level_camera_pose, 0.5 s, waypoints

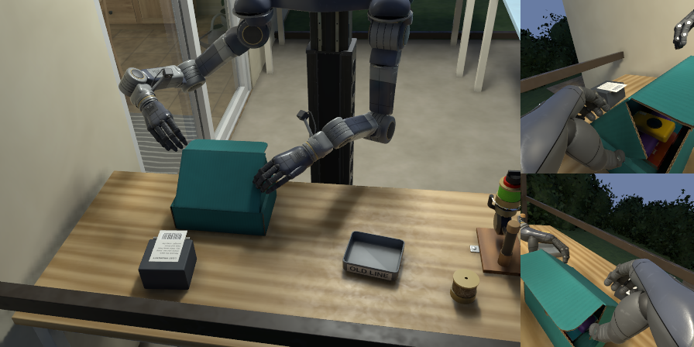R -299 818 1270, 50 84 -22, 23 -38 -90, 62, tips 15 8 125, 21 86 125, 4 85 125, -12 86 122, -27 88 109. L -59 901 1162, -64 77 7, 58 42 70, 64, tips 15 -8 124, 21 -87 125, 4 -87 125, -12 -86 122, -27 -88 109. Camera 1030, -5 60 80, 100 9 0
R425704567550584478523462410062t500500500i500500500m500500500r500500500l500500500 L485725540436577507558542570064t500500500i500500500m500500500r500500500l500500500

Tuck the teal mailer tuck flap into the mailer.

R444704565538589474517465408062i500501500 L484724531436577507558542570072t500505500i500496501m501496500r500495500l500496499
